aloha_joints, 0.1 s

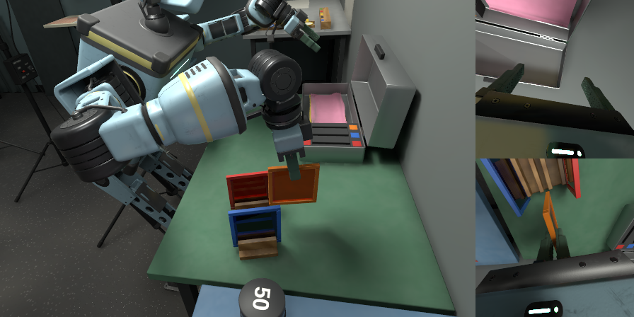R joints 141 63 -97 93 -82 91 -162, 549 -401 151, 17 5 -99, -20 98 1, 8. L joints 120 49 -67 118 55 -91 63, 589 227 222, 76 2 -65, -1 100 2, 110. Torso joints 364. Base. Camera 570 -889 542, -21 78 -58, 98 20 -9
[2.092, 0.855, -1.165, 2.066, 0.954, -1.584, 1.091, 1.00, 2.459, 1.099, -1.700, 1.616, -1.440, 1.589, -2.829, 0.07, 0.364, 0.000, 0.000, 0.000]

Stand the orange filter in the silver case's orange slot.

[2.092, 0.856, -1.164, 2.067, 0.955, -1.583, 1.091, 1.00, 2.426, 0.961, -1.687, 1.486, -1.452, 1.569, -2.797, 0.00, 0.364, 0.000, 0.000, 0.000]
